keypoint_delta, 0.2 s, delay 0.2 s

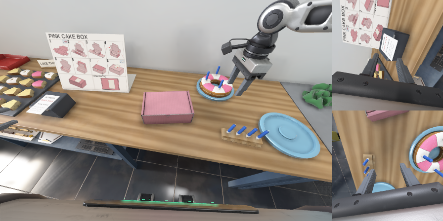R 261 281 335, 0 100 0, -4 0 100, 60. L -601 351 246, 15 43 89, -8 90 -42, 44. Base. Head 2 52. Camera 477, 0 79 62, 100 0 0

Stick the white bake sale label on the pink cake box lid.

R500500500 L508543541502473516499504496
